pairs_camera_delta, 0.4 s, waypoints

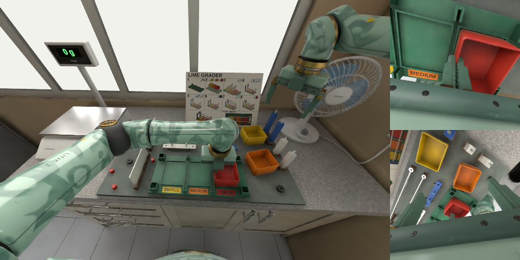R 313 -81 451, 0 72 69, 69 50 -52, 110. L 78 152 508, 0 70 71, 100 3 -4, 2. Base. Camera 532, 0 -72 -69

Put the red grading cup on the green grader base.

R: position x=+0 y=+0 z=+0 | L: position x=+0 y=+1 z=+1 rotation rx=+0.0 ry=-0.4 rz=-0.3 grip=+14 | base forward=+0 left=+0 turn_left=+0.0
